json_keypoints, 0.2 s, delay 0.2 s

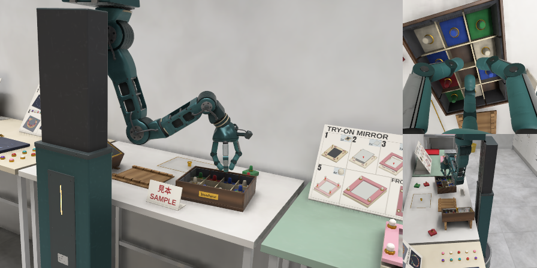R 210 -397 123, -6 -12 -99, -80 60 -3, 23, tips 0 -20 152, 18 10 152, -17 10 152. Base. Camera -971 -890 538, 87 44 -23, 46 -88 6
{"arm": {"points": [217.4, -382.1, 241.8, 227.9, -409.6, 123.4, 193.0, -383.6, 122.3], "thumb": [0.0, -20.0, 152.4], "index": [17.5, 10.1, 152.1], "middle": [-17.2, 9.9, 152.0]}, "base": [0.0, 0.0, 0.000]}

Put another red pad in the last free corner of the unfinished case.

{"arm": {"points": [253.6, -292.9, 244.5, 271.9, -313.9, 125.8, 231.2, -298.7, 124.8], "thumb": [0.0, -20.2, 152.4], "index": [17.5, 10.2, 152.1], "middle": [-17.2, 10.1, 152.0]}}
